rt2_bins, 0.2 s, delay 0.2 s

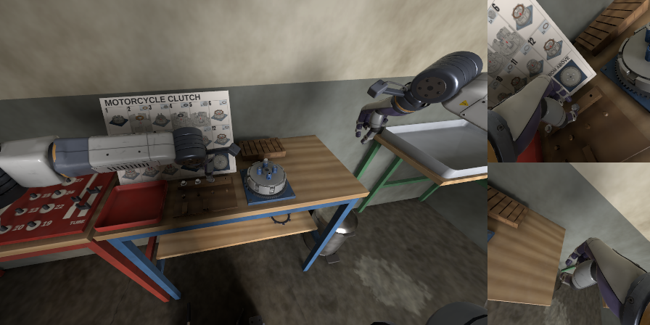R 515 -456 1023, 0 0 -100, 98 -21 0, 10, tips 15 29 124, 15 64 125, 6 44 74, -10 40 66, -21 39 60. L 563 25 889, 0 0 -100, -99 12 0, 11, tips 15 -29 124, 15 -66 126, 6 -43 74, -10 -40 66, -21 -39 59. Base. Camera 133 -15 1307, 75 -13 -65, -18 -98 0

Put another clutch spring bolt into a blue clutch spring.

0 128 128 128 128 128 128 230 128 128 128 128 128 128 128 128 128 128 128 128 128 128 128 128 128 126 128 128 128 227 128 128 128 128 128 128 128 128 128 128 128 128 128 128 128 128 128 128
